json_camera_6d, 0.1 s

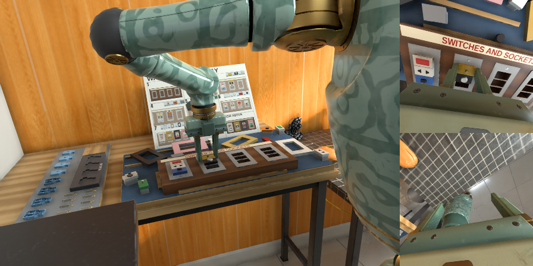R 716 -65 855, 9 93 34, 99 -4 -14, 110. L 23 65 807, 9 93 35, 97 -16 19, 38. Base. Camera 408, -8 -93 -34
{"right": {"position": [0.716, -0.065, 0.855], "rotation": [0.118, -0.353, 0.928, 0.989, -0.039, -0.141], "gripper": 0.110}, "left": {"position": [0.023, 0.065, 0.807], "rotation": [-0.229, -0.324, 0.918, 0.970, -0.159, 0.185], "gripper": 0.038}, "base": [0.000, 0.000, 0.000]}

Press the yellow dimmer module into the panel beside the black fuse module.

{"right": {"position": [0.716, -0.065, 0.855], "rotation": [0.118, -0.354, 0.928, 0.989, -0.040, -0.141], "gripper": 0.110}, "left": {"position": [0.023, 0.066, 0.807], "rotation": [-0.227, -0.320, 0.920, 0.970, -0.159, 0.184], "gripper": 0.027}, "base": [0.000, 0.000, 0.000]}
